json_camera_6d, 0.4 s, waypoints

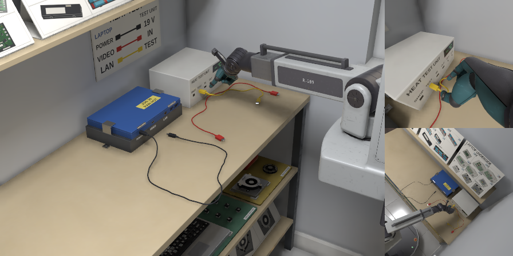R 87 -180 2226, -58 60 55, 41 -37 83, 14, tips 14 25 121, 15 72 123, 7 34 80, -9 29 72, -18 31 64. Base. Camera 1074, -2 -86 -51
{"arm": {"position": [0.087, -0.180, 2.226], "rotation": [-0.706, -0.707, 0.036, 0.411, -0.368, 0.834], "gripper": 0.014, "thumb": [0.014, 0.025, 0.121], "index": [0.015, 0.072, 0.123], "middle": [0.007, 0.034, 0.080], "ring": [-0.009, 0.029, 0.072], "little": [-0.018, 0.031, 0.064]}, "base": [0.000, 0.000, 0.000]}

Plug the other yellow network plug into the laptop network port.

{"arm": {"position": [0.139, -0.193, 2.220], "rotation": [-0.849, -0.469, -0.242, -0.005, -0.451, 0.892], "gripper": 0.016, "thumb": [0.015, 0.024, 0.121], "index": [0.015, 0.072, 0.123], "middle": [0.007, 0.035, 0.083], "ring": [-0.009, 0.030, 0.076], "little": [-0.018, 0.032, 0.069]}, "base": [0.000, 0.000, 0.000]}
